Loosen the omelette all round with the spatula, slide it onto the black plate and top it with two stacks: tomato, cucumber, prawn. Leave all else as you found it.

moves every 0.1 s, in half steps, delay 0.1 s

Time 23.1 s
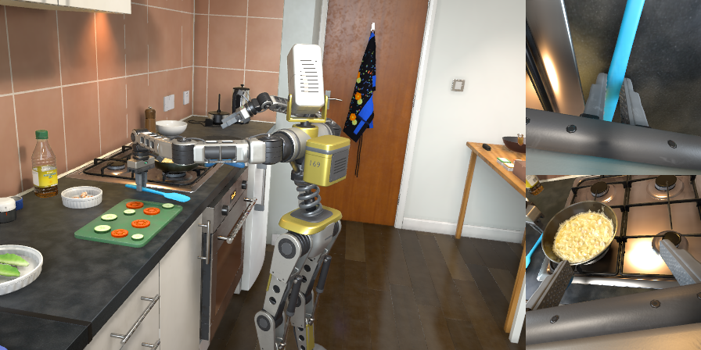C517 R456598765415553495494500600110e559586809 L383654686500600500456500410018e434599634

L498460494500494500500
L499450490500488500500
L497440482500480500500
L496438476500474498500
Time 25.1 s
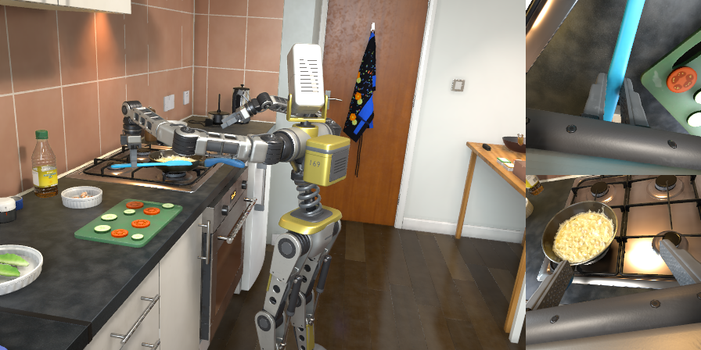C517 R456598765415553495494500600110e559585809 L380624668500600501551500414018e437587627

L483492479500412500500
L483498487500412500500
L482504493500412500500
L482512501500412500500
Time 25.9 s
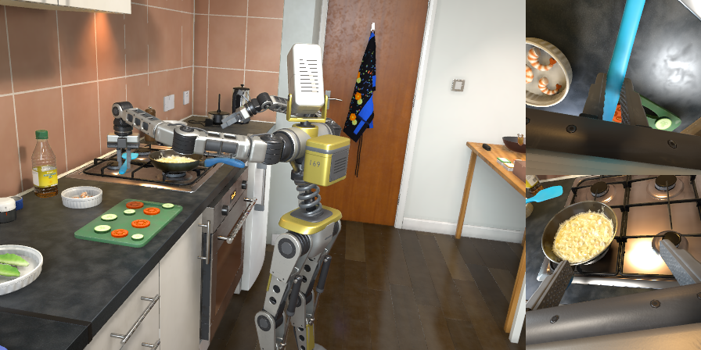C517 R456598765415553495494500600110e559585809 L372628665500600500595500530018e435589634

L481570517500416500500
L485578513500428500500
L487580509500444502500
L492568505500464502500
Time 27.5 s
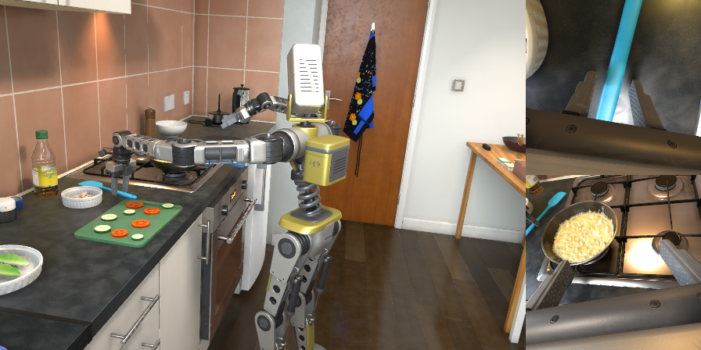C517 R456598765415553495494500600110e559585809 L365652670483598510552500586042e437600625

L477478514533500550500
L477478514533500552500
L477480514533500552500
L479482515531500548500
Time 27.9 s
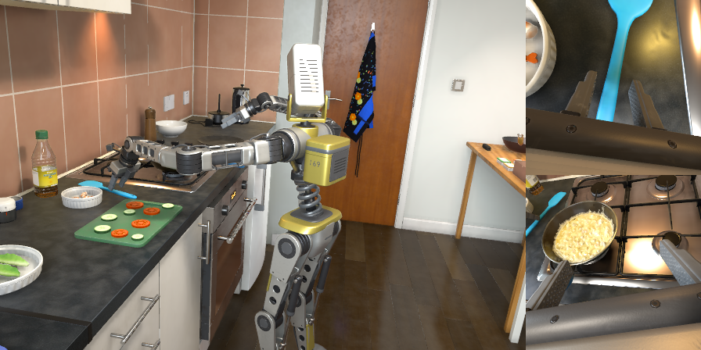C517 R456598765415553495494500600110e559585809 L360647673449580530551500586042e445601608

L483482513525500542500
L487486509520502531500
L491490507514502523500
L494496504509500513500
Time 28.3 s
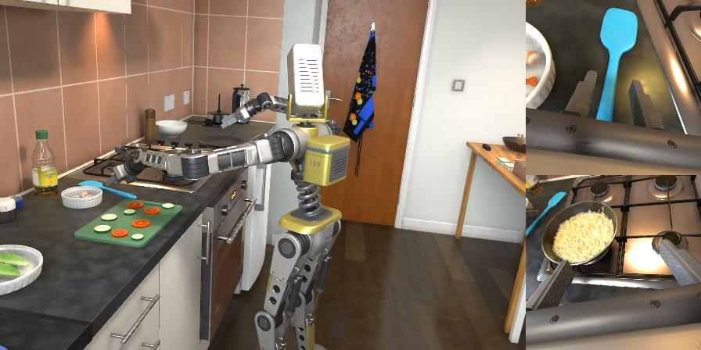C517 R456598765415553495494500600110e559585809 L357644675429557542552500586042e448602603

L498498502
hold
hold
L494508502502500504500
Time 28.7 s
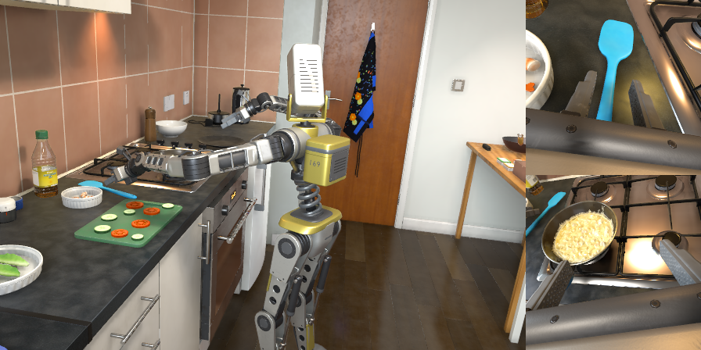C517 R456598765415553495494500600110e559585809 L356643675427553544552500586042e449603603

L490516505503500508500
L489524507505500510500
L490526505507500511500
L492528503e495510508
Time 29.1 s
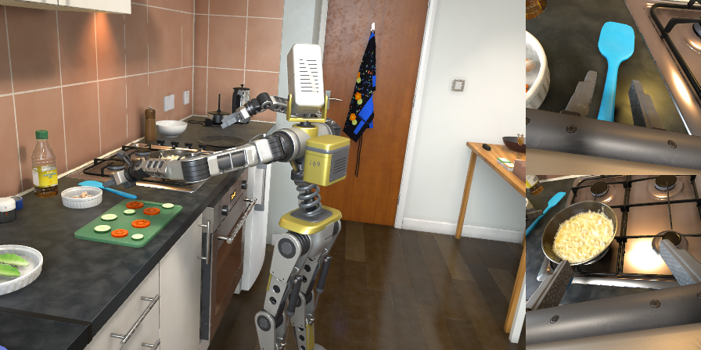C517 R456598765415553495494500600110e559585809 L354648677424546546552500586042e448606604

L496526504502500504500e495508508
L496518502
L500514500
hold
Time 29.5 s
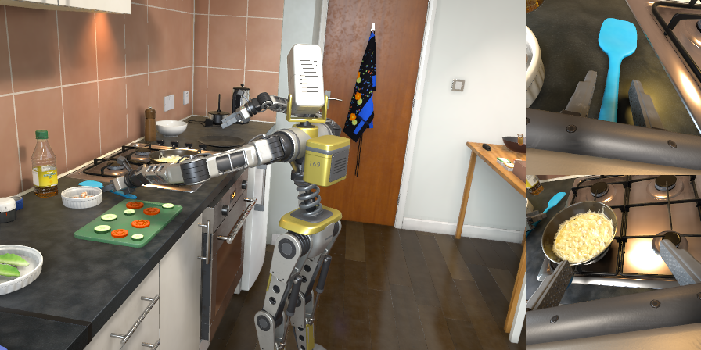C517 R456598765415553495494500600110e559586809 L354651677423544546552500586042e447607605

L500512498500500500460
L498512498500500500460
L498512498502500500473
hold
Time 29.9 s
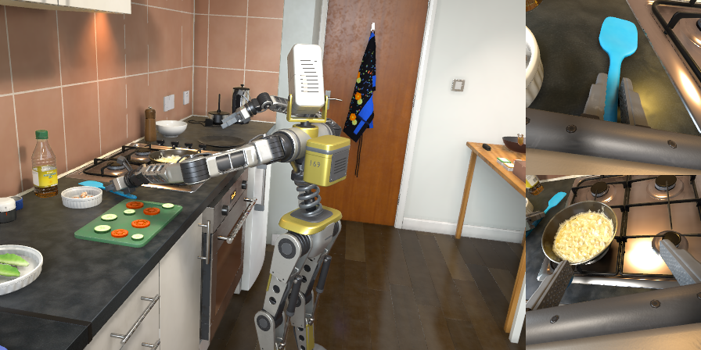C517 R456598765415553495494500600110e559586809 L354651677424545546552500586017e447607606

L498512498500498502500
hold
hold
L498496498
L498476496500498498500
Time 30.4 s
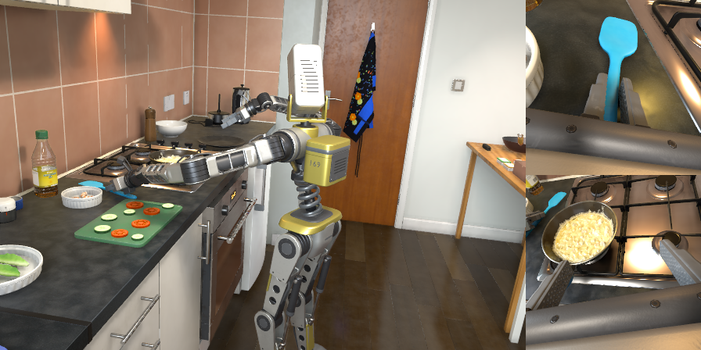C517 R456598765415553495494500600110e559586809 L354651677423545546552500586017e447607605

L502444494
L513424491496502496500
L525412486495506492500
L536408478493508487500
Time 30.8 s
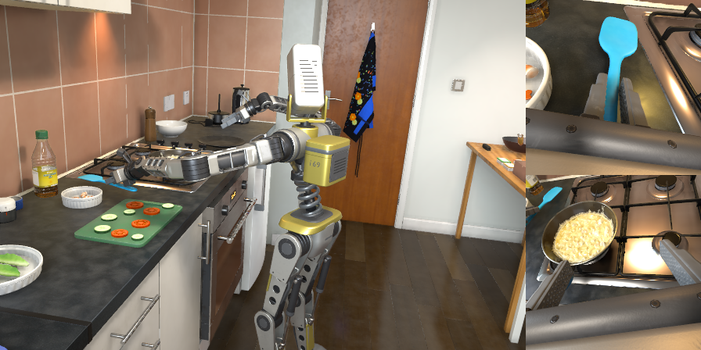C517 R456598765415553495494500600110e559586809 L355639676425547545552500586017e450601601

L548404473491510485500
L556402470489512483500
L558408470489512485500
L552416471489510485500
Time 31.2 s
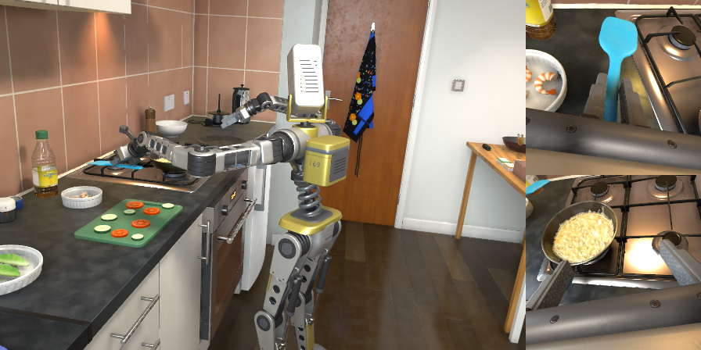C517 R456598765415553495494500600110e559586809 L366618670434559547558500581017e455596595

L542432477491508487500
L529452484495506492500
L515476491
hold
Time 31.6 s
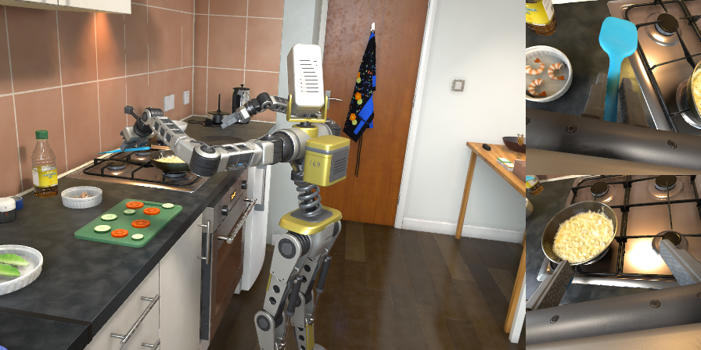C517 R456598765415553495494500600110e559586809 L374605665441566547563500578017e457594594

L498500500500500500500
L498500500
hold
R500500498500500500460 L504498502500498498500
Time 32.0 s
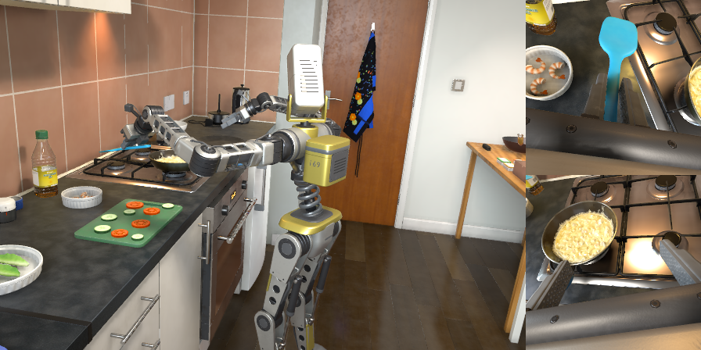C517 R456598765415553495494500600110e559586809 L374605665442566547563500578017e456594594

R497506482500504502460 L515494515501494490500
R492512463500508502460 L532486530503488478500
R488520443500510502485 L551478550504480464500
R485524427500514504500 L568472565505474454500e456478555
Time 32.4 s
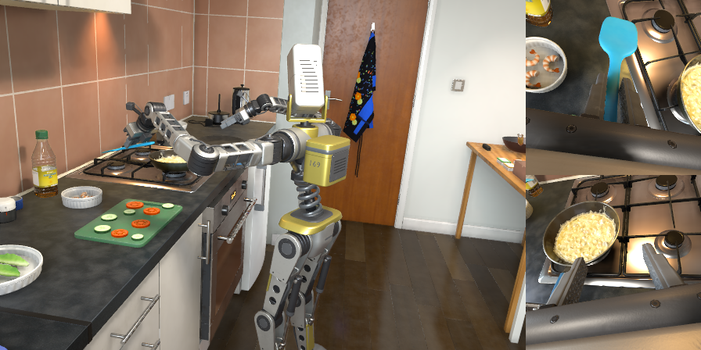C517 R455600759415552499498500600058e552585807 L379603669447572544557491582017e452594599

R482528413502518504500 L579466578508468448500
R482530405502520506500 L585464582508466444500
R482528409500518506500e398492435 L587464584508466440500
R483526419500516504500 L589462584508466442500
